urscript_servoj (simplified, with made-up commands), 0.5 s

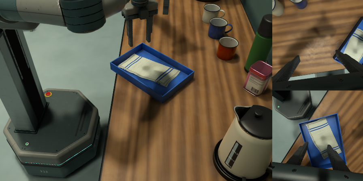R joints 106 32 -103 109 -79 82 -44, 564 -130 966, 0 0 -100, 88 47 0, 67. L joints 93 26 -82 86 92 -99 60, 665 128 996, 0 0 -100, 0 -100 0, 128. Torso joints 661. Camera 633 -1077 1624, -6 71 -70, 100 8 0
right: servoj([1.8431, 0.5639, -1.7990, 1.9010, -1.3814, 1.4248, -0.7609])
right: rq_move(121)
left: servoj([1.6264, 0.4600, -1.4366, 1.5070, 1.6085, -1.7320, 1.0549])
left: rq_move(0)
set_torso([0.661])

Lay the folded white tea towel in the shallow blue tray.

right: servoj([1.8880, 0.5631, -1.7631, 1.8811, -1.3236, 1.4750, -0.7778])
right: rq_move(96)
